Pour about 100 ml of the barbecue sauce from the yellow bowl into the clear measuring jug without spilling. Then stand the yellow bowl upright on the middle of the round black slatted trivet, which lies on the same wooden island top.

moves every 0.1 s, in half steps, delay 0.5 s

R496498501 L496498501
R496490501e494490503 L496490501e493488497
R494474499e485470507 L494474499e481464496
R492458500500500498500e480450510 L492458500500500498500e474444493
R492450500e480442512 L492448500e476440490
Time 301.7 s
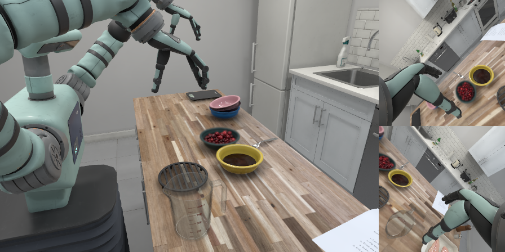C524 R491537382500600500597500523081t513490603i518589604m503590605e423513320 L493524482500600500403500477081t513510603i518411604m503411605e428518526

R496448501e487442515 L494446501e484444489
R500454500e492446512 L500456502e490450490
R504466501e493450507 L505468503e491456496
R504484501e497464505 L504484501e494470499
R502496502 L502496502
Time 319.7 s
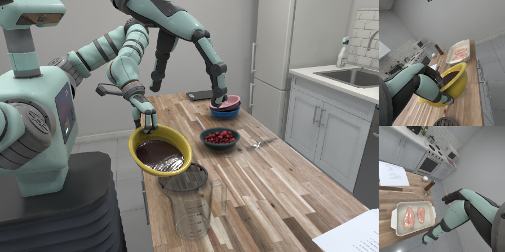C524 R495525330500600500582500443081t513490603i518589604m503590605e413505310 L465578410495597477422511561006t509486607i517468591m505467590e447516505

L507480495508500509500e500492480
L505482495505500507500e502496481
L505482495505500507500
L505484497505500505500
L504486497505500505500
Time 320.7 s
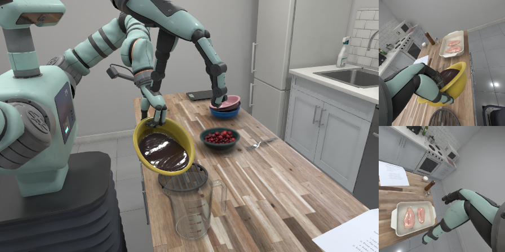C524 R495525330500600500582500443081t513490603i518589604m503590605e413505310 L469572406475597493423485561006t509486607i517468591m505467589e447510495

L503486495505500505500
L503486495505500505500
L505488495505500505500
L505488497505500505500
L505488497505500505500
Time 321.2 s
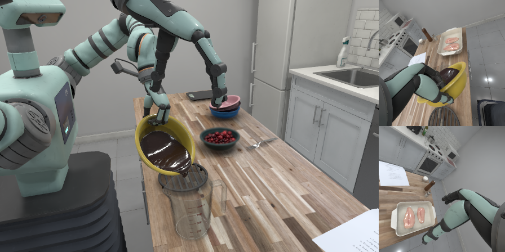C524 R495525330500600500582500443081t513490603i518589604m503590605e413505310 L471569405468595498424476560006t509486607i517468591m505467589e448510491

L503486495503500505500
L503486495503500505500
L505488495505500505500
L505488495505500505500
L505488495505500505500
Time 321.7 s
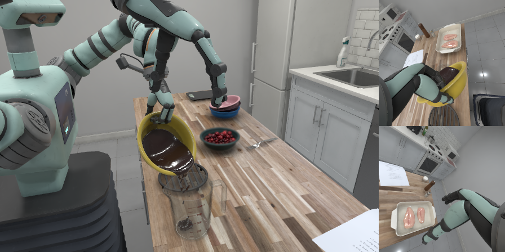C524 R495525330500600500582500443081t513490603i518589604m503590605e413505310 L473567403462592503426468559006t509486607i517468591m505467589e449511486

L505490497505500505500
L504492497503500504500
L502492500
L498492500500500500500
hold
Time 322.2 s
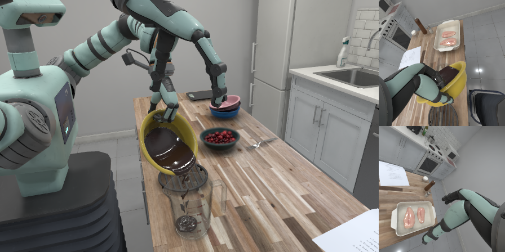C524 R495525330500600500582500443081t513490603i518589604m503590605e413505310 L475565401456589508428460557005t509486607i517468591m505467589e450512480

L498492502502500500500
hold
hold
hold
hold
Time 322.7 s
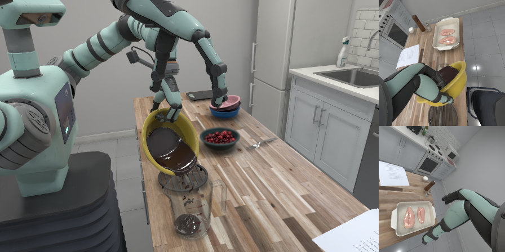C524 R495525330500600500582500443081t513490603i518589604m503590605e413505310 L476565401453588510430456556005t509486607i517468591m505467589e450513478

hold
L493498505498500500500
L487504509496500503500
L485506509496500503500
L488504511496500503500
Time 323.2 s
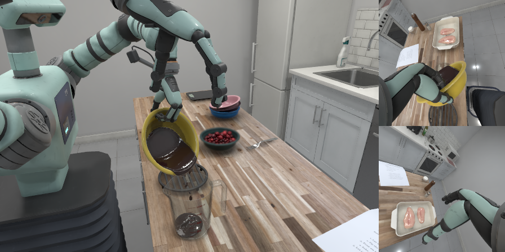C524 R495525330500600500582500443081t513490603i518589604m503590605e413505310 L476564401453588511430455556005t509486607i517468590m505467589e450513477

L491500508
hold
hold
hold
hold
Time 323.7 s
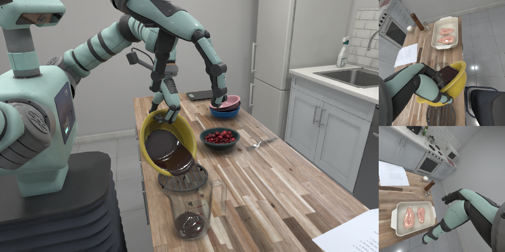C524 R495525330500600500582500443081t513490603i518589604m503590605e413505310 L474566402451587509431455556005t509486607i517468590m505467589e451514481

hold
L498494500
hold
hold
hold
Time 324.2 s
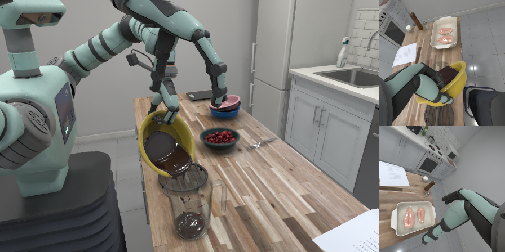C524 R495525330500600500582500443081t513490603i518589604m503590605e413505310 L474567402450586509431455557005t509486607i517468590m505467589e451514481

hold
hold
hold
hold
hold
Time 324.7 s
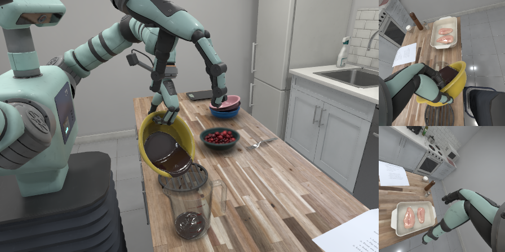C524 R495525330500600500582500443081t513490603i518589604m503590605e413505310 L474567402450586509431455557005t509486607i517468590m505467589e451514481

hold
L491498508495500495500
L484504513489500488500
L479510518484498479500
L474516523480498473500
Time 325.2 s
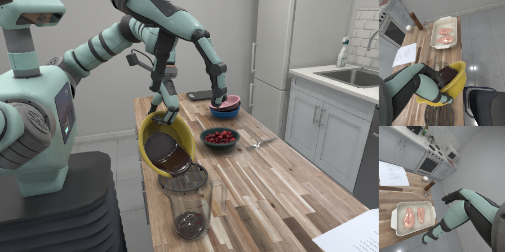C524 R495525330500600500582500443081t513490603i518589604m503590605e413505310 L474567402450586509431455557005t509486607i517468590m505467589e451514481

L472518524478500472500e483486556
L472520522476500472500
L473520520476500472500
L477520519478500470500
L479518518478500470500
